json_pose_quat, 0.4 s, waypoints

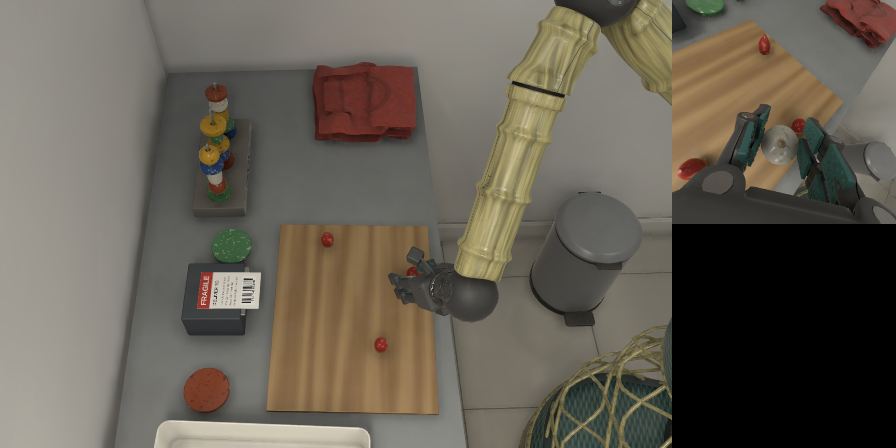R 668 -40 84, 39 -48 -79, -77 -63 1, 46. Base. Camera 688 596 1234, 10 -54 -84, -98 -18 -1
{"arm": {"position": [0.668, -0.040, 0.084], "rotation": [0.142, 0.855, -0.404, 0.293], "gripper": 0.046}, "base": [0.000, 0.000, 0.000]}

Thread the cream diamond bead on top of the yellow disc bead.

{"arm": {"position": [0.737, -0.079, 0.142], "rotation": [0.125, 0.877, -0.354, 0.299], "gripper": 0.040}}
